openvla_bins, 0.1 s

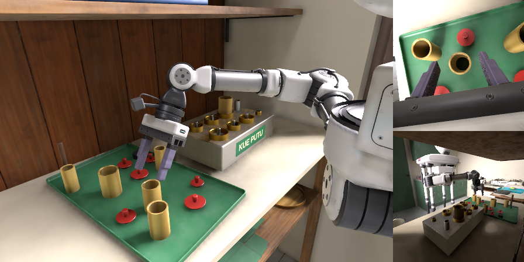R -107 89 579, -31 95 -4, -77 -23 59, 65. Base. Camera 420, -3 -92 -40

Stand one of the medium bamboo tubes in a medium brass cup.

128 128 128 128 128 128 152 128 128 128
